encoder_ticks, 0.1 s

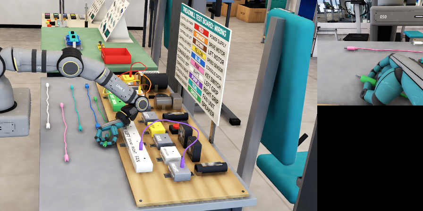R joints 4 82 11 49 -31 104 -136, 439 -94 806, -21 -67 -71, -95 30 0, 2, tips 14 28 90, 15 47 92, 5 39 54. Torso joints 578. Base. Camera 237 -1442 1542, 26 89 -38, 96 -25 7
2098,2980,2177,2604,1700,3227,501,2,14,28,90,15,47,92,5,39,54,578,0,0,2048

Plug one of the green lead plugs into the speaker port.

2103,2930,2179,2647,1703,3239,500,0,16,39,85,18,34,83,5,39,52,579,0,0,2048
